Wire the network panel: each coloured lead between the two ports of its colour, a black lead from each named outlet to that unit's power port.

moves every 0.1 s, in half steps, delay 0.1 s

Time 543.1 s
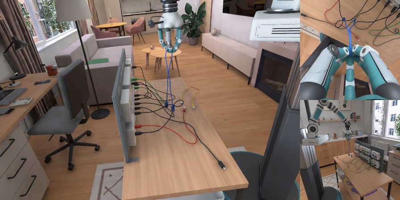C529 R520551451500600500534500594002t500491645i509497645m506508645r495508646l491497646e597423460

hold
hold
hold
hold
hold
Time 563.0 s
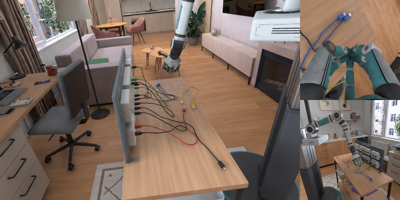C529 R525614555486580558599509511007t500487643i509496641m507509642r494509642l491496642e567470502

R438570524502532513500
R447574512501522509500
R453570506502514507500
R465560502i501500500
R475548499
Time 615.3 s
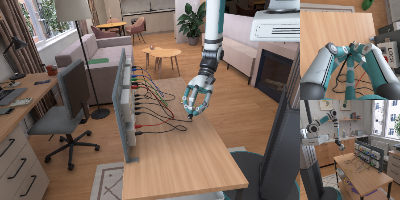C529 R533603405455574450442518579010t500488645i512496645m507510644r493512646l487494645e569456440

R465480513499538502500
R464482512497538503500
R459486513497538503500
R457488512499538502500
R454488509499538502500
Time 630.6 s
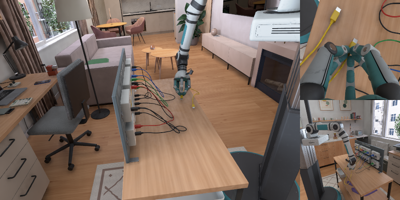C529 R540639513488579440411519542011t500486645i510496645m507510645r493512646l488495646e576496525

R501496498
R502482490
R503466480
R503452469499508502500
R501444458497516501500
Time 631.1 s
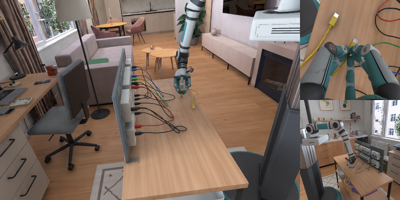C529 R540634510488579440412519543011t500486645i510496645m507510645r493512646l488495646e576492524

R498436446496524501500
R495432438493530502500
R491436437493534502500
R487444436493536502500
R483450436493536502500
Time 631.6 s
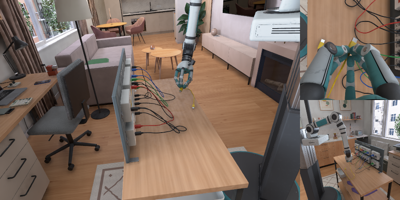C529 R538616495471576442426520564011t500486645i510496645m507510645r493512646l488495646e576472517

R479454439493536502500
R478458443493536502500
R476464444492536504500
R473468445492536504500
R470472449493536502500
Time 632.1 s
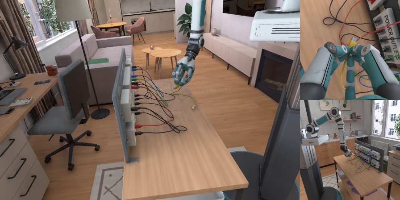C529 R531604478451572451451524584011t500486645i510496645m507510645r493512646l488495646e573460504

R467476452495536502500
R464478453495534502500
R458480457493536502500
R453484460493536502500
R449488460494536504500
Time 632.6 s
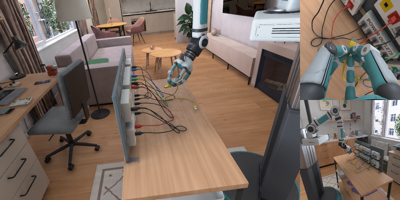C529 R519598466437570466482529594011t500486645i510496645m507510645r493512646l488495646e569454487

R443490462494536504500
R435492468495536502500
R427494471495534502500
R423500476496522501500
R423502483
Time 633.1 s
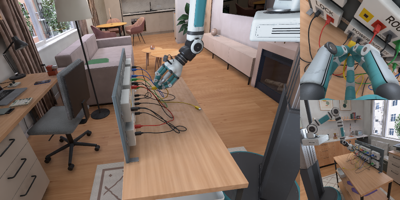C529 R501595457427567484511533594011t500486645i510496645m507510645r493512646l488495646e566454468

R431502490
R443502494
R456500497
R471502498
R485500499
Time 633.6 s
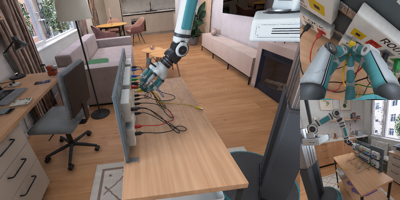C529 R484596454427567485512534593011t500486645i510496645m507510645r493512646l488495646e563458464

hold
hold
hold
hold
hold
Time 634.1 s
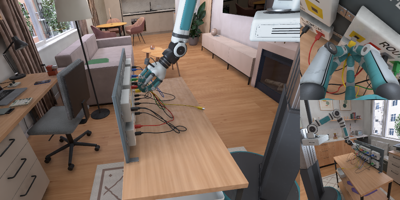C529 R482596454427567485512534593011t500486645i510496645m507510645r493512646l488495646e563459464

R505500504
hold
hold
hold
hold
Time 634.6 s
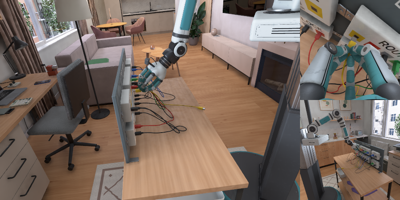C529 R483596455427567485512534593011t500486645i510496645m507510645r493512646l488495646e563459464

hold
hold
R500502500503506499500
R496502499504512495500
R495502496505514493500
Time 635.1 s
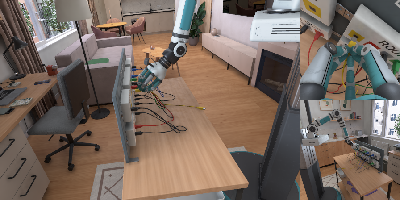C529 R482596455428568488515533593011t500486645i510496645m507510645r493512646l488495646e563459464

R497500497503514492500
R501500498
hold
hold
hold
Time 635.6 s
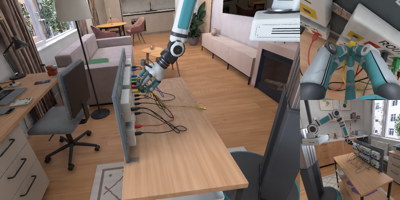C529 R481596454430571495524530592011t500486645i510496645m507510645r493512646l488495646e563458460

hold
hold
hold
hold
hold
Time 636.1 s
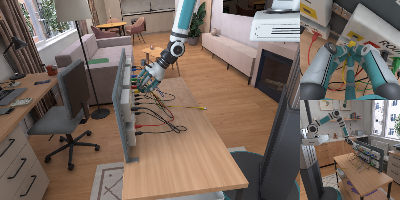C529 R481596454430571495524530592011t500486645i510496645m507510645r493512646l488495646e563458460

hold
hold
hold
hold
hold
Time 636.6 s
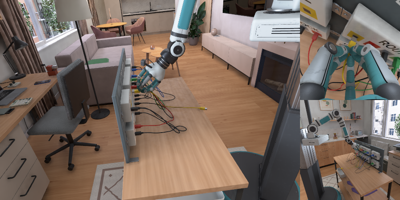C529 R481596454430571495524530592011t500486645i510496645m507510645r493512646l488495646e563458460

hold
hold
hold
hold
hold
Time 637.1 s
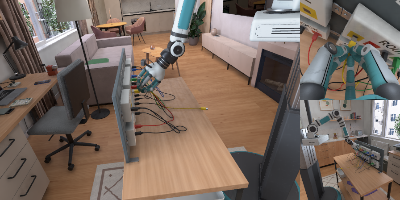C529 R481596454430571495524530592011t500486645i510496645m507510645r493512646l488495646e563458460

hold
hold
hold
hold
hold
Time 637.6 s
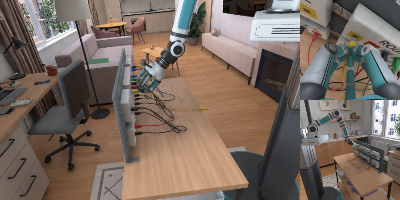C529 R481596454430571495524530592011t500486645i510496645m507510645r493512646l488495646e563458460

hold
hold
hold
hold
hold
R499500502
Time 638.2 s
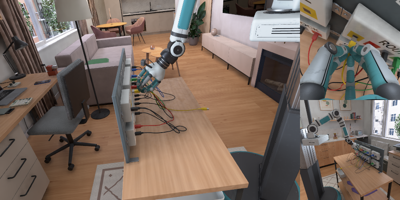C529 R481596454430571495524530592011t500486645i510496645m507510645r493512646l488495646e563458460

R497500501
R497500501
hold
R500500500
hold
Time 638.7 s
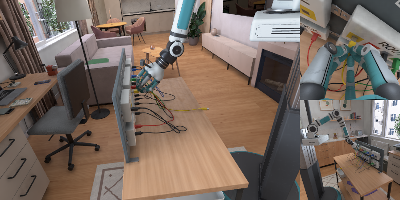C529 R480596454430571495524530592011t500486645i510496645m507510645r493512646l488495646e563458460

hold
hold
R497500501
R496500501501500503500
R497500501503498514500
R500498500505496527500
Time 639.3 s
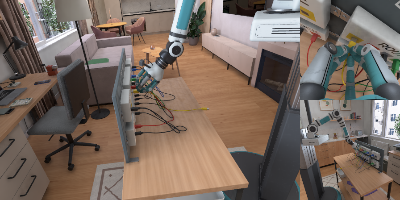C529 R480596454430571495524530592011t500486645i510496645m507510645r493512646l488495646e563459460

R502498501507494532500
R504500499509494535500r501497499
R504500501507494534500
R504500501505494532500
R499500502503496520500
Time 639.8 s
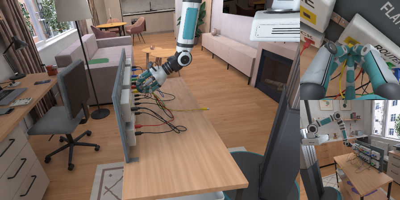C529 R480595454413549495510529595010t500486645i510496645m507510645r493512646l488495646e559467459

R493500502501498509500l504502498
R491500501
R491498501
R487498500
R485498499
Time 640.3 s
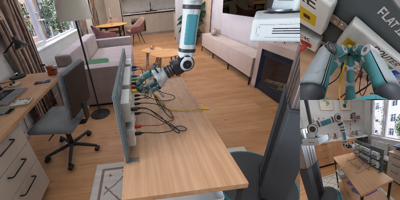C529 R479595454409541494506528596010t500486645i510496645m507510645r494512646l488495646e558471460

R483498500
R483498500
R483498500
R481496499
Rt500501500
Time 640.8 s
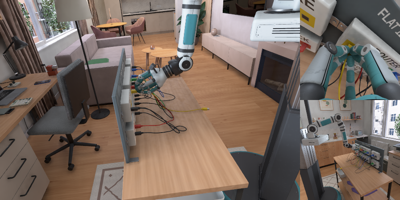C529 R478595454409542494506528596010t500486645i510496645m507510645r493511646l487495646e558471460

hold
hold
R487496502t500501499
R491496501m498498499
R495498502
R499500502
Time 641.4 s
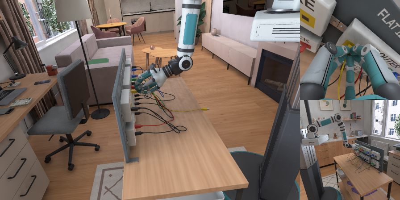C529 R478595454409542494506528596010t500487645i510496645m507510645r492512646l486495646e558471459

R503500503t500501500m499498499
R508500503
R509498503t500499500i501500500m501500500r500499499l502502499
R510494502t500495501i506498501m503504501r497503500l496500500
R508492501t500493501i509497502m505507501r495506501l492499501
